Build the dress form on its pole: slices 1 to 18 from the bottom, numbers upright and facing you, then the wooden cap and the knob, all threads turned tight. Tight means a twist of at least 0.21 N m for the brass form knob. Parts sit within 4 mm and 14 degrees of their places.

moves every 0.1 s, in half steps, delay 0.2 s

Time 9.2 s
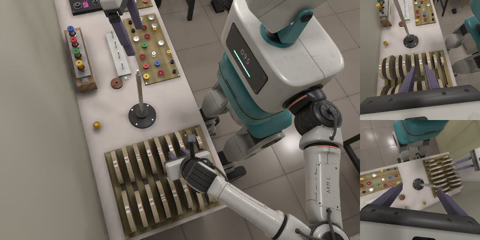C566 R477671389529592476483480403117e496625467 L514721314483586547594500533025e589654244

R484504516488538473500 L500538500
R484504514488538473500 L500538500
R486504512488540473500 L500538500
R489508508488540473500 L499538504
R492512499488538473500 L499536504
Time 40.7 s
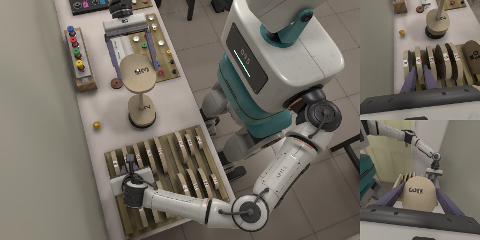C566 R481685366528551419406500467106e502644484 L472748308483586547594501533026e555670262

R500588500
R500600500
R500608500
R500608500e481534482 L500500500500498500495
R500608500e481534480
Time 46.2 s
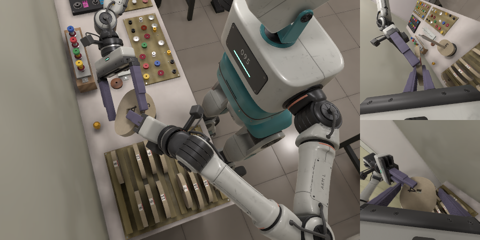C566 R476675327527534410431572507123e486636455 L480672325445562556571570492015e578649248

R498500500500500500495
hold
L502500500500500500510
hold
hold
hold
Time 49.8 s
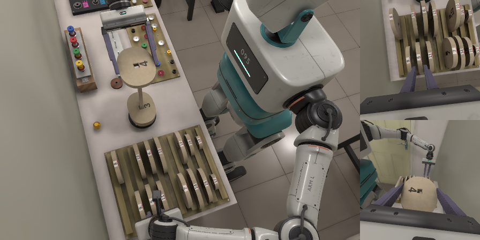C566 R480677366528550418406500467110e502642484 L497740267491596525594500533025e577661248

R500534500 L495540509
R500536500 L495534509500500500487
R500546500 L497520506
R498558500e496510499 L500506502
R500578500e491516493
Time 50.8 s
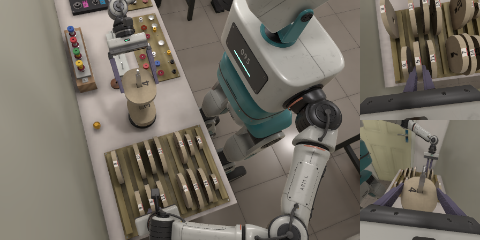C566 R481708366529549418406500466110e498651482 L496751270491596525594500533016e574665249

R498602500
R500598500
R500578500
R500554500
R500530500
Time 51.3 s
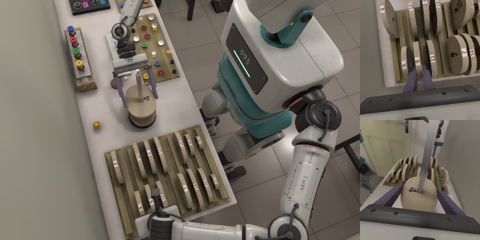C566 R481736366530549418406500466110e494663476 L496751270491596525594500533015e574665249

R498514500500502500518
R500506500
hold
hold
hold
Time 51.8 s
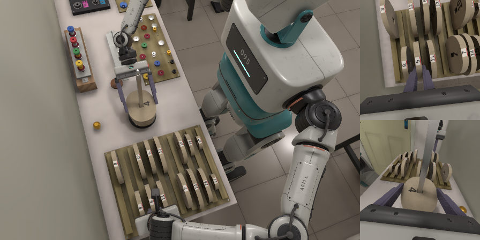C566 R481744366529549418406500467110e493667474 L496751270491596525594500533015e574665249

hold
R499498504 L500496500
R496484515 L500478500
R490466528 L500454500
R485440538501502496500 L500422500
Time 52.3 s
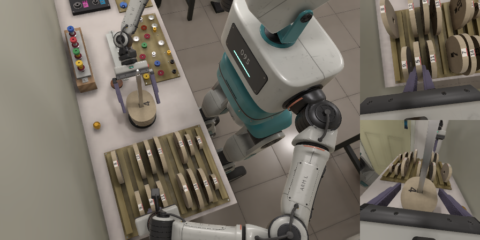C566 R481744367529549418406500467128e493667474 L496751270491596525594500533015e574665249

R483420537503504490500e520458532 L500400500
R491412507501510480500e513458520 L500390502
R497412476502516471500 L500390502
R500414458504516467500 L497392506500502502500
R502416453504516467500 L492394517499504508500
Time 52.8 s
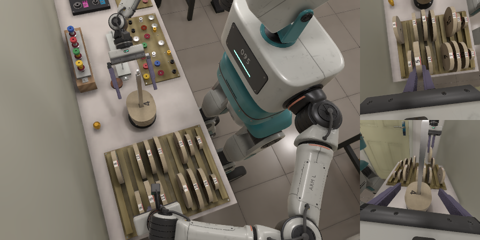C566 R477728373529548417405508471128e498659481 L496729270491596525594501533015e577657248

R504416455502518467500 L485402534498510516500
R502416455502518467500 L479414551497514525500e516470498
R500418456502518467500 L474432562498518531500e516476498
R500418456504518467500 L473446566498518533500
R502418455504518467500e494462483 L471452569496518533500
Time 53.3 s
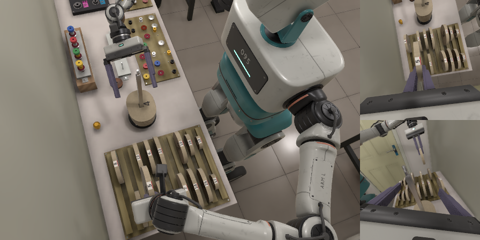C566 R478704362529542414408538487128e496651479 L493702277481595524596512527015e579647247

R502416453502518467500e493458479 L471450569496518533500
R502418453502518467500 L471450569498520533500
R499424452502516469500 L473450568499520535500
R497446452501510480500 L473450568497518535500
R496474456501506490500 L473450570496518533500
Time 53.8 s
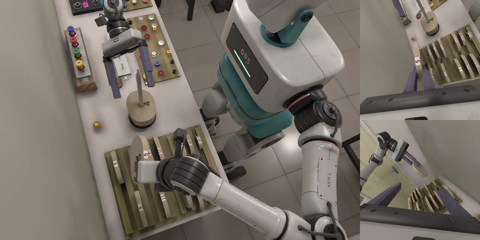C566 R478682349526536410423564504128e494641474 L485688295457587526590542509015e581644247

R498490472 L474450578498518531500
L479456580498516529500
L490470572499512520500
L498486557499506510500
L500496530
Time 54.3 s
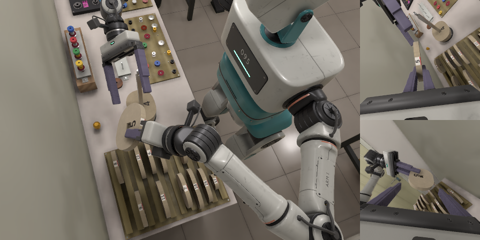C566 R477674340525534409431572508128e492636468 L479675315438572532574567494015e578643249

hold
hold
hold
R496500484
R494500469
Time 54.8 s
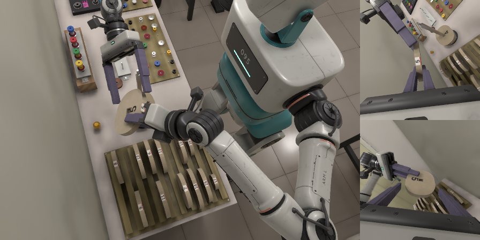C566 R477674340525534409430571508128e492636468 L478673323436569534571570492015e575642250

R496502456
R493500452498500500500
R494500456
R495500464
R497498478
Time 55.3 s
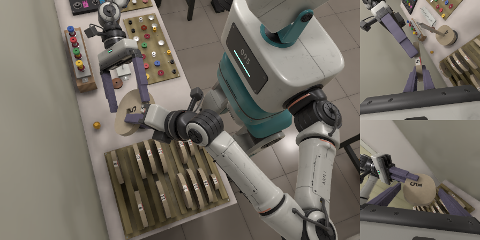C566 R476674332525534409430571507128e488636461 L478673323436569534571570492015e575642250

hold
hold
R500500502500500500479
hold
hold
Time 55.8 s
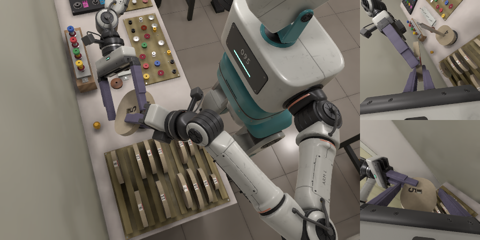C566 R476674327525533409430571507128e486636456 L478673323436569534571570492015e575642250

hold
R498502500
hold
R498502500500500500495
hold
L502498502500500500510
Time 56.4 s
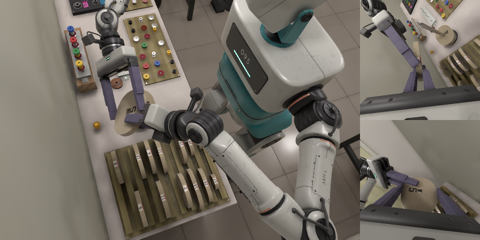C566 R476674327525533409430572507111e486637456 L478673323436569534571570492015e575642250

hold
hold
hold
hold
R502498500
R503498504 L502500498
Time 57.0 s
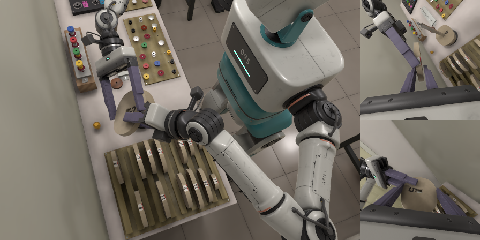C566 R475675327525533409430572507110e486637456 L478673323436569533571570492025e575642250

R503498522500500502500e509494519 L513490488
R506498542499498506500e517492538 L527480476
R510496555498490516500 L541488464503498494500
R508494557498484527500 L545510458508494483500
R505492552496482531500 L534548465511490474500e527510490
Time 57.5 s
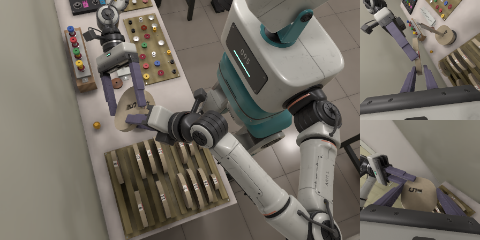C566 R476674331525534409429570507110e488636461 L481671320436569533571570492025e579642249

R505492550496482533500 L517578477514486470500e507514495
R505492550496482533500 L510594484514486468500
R507492548496482533500 L510596486514486468500
R507494548496482533500 L512594486514486468500
R505494548496482533500 L512592486514486470500
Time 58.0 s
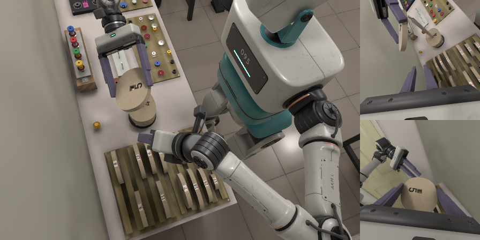C566 R478672346528538412412547492110e494637471 L489685313449578536585552506025e584646246

R505492548496482533500 L512592486514486470500
R507492548498482533500 L510592486514486468500
R507496548498484533500 L511592488512486468500
R504502546496484531500 L511594490512486470500
R502520532497488523500e515508518 L508598497511488474500e477532509
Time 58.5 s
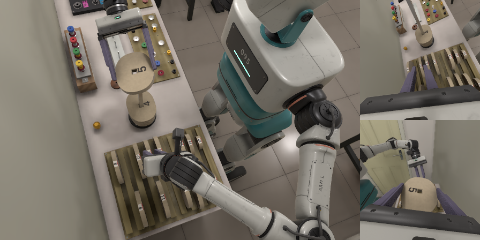C566 R479670359529545416404517476110e499639480 L492710309469585542595523523025e580654247

R500536516500492512500 L502598502507492481500e473532512
R501528506 L499582506505496489500
L497558508
L497528506
hold
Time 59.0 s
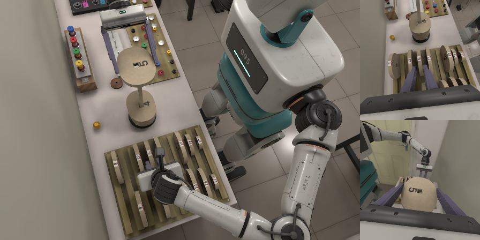C566 R480676367529549418406500467110e503641485 L493737309484586548595500533025e573665250

L500500500
hold
R500502500 L500502500
R502514500 L499512508500498500500
R502526498 L496526517
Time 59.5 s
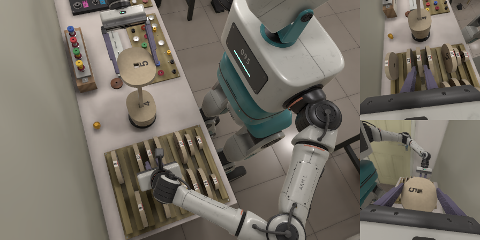C566 R480676367529549418406500467110e503641485 L493739309483587547595500533025e573665250

R502534500 L495534521
R500536500 L493538521
R500536500 L493536519
R500540500 L492530517500500500487
R500558500 L497518510
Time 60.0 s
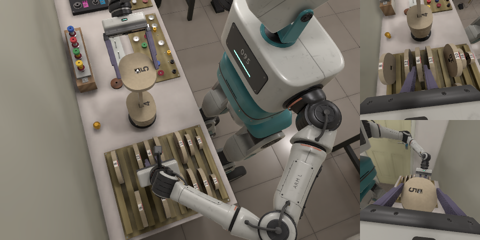C566 R481683366529549418406500467110e502644485 L492747314483587547594500533025e570668252

R500580500
R498596500e486524490
R498606500e484526486 L500500500
R498612500500502500500e481534482 L500500500500500500495
R498612500e481540482
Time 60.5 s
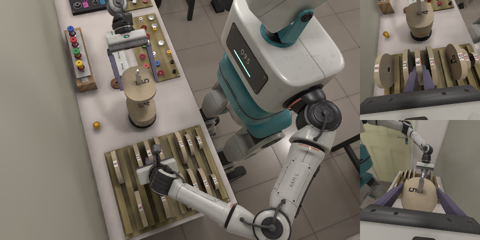C566 R481704366529548418406500467110e500649483 L491751316483587547594500533016e568670253

R498612500e481546476 Le502500500
R498606502500500500500e480550472
R498586500e485542476
R498562500e489532481
R498536500e495516491
